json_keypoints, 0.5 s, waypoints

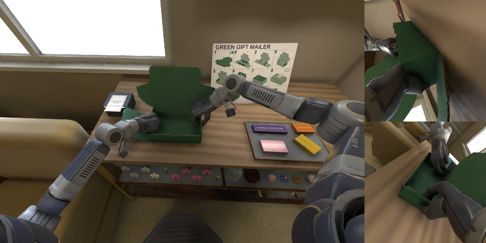R 522 -105 43, 0 -2 -100, 7 100 -2, 7, tips 16 35 124, 24 58 125, 6 57 124, -10 43 58, -21 40 53. L 566 115 39, 87 1 -49, 5 99 9, 0, tips 14 -41 124, 24 -54 125, 7 -53 124, -10 -43 56, -22 -42 51. Base. Head -3 50. Camera 110 -4 560, 64 -3 -77, -5 -100 0
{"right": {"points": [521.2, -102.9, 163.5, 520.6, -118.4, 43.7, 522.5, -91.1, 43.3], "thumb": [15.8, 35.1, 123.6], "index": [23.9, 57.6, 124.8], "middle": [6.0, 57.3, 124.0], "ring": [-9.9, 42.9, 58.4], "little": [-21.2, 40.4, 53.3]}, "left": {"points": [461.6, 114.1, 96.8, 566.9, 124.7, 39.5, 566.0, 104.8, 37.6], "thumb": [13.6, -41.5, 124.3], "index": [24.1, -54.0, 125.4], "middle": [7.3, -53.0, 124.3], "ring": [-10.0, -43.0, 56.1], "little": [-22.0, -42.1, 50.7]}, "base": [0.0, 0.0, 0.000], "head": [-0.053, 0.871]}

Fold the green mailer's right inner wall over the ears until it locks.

{"right": {"points": [521.5, -109.1, 163.5, 520.9, -115.3, 43.2, 522.5, -95.2, 43.9], "thumb": [19.2, 69.1, 106.2], "index": [21.2, 44.9, 119.6], "middle": [5.0, 46.2, 119.0], "ring": [-10.0, 42.1, 57.8], "little": [-21.1, 41.4, 52.2]}, "left": {"points": [460.7, 116.1, 93.5, 566.9, 125.9, 37.6, 565.7, 105.8, 35.5], "thumb": [11.5, -76.6, 104.5], "index": [20.9, -41.3, 120.1], "middle": [5.0, -39.4, 116.2], "ring": [-10.1, -42.8, 56.0], "little": [-21.5, -41.7, 51.0]}, "base": [0.4, -0.1, -0.001]}
